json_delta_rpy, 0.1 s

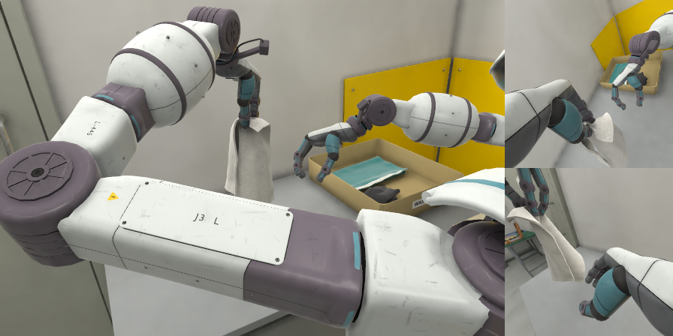R 690 26 232, -31 61 -72, 90 45 -1, 42, tips 21 27 153, 30 89 155, 6 89 154. L 709 186 419, 0 0 -100, -77 64 0, 0, tips 13 -45 153, 29 -62 155, 2 -66 157. Base. Camera -85 524 704, 83 -35 -44, -42 -90 -8

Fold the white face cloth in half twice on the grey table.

{"right": {"position": {"x": 3.4, "y": 14.0, "z": 2.5}, "rotation": {"roll": 3.1, "pitch": 1.6, "yaw": -1.0}}}
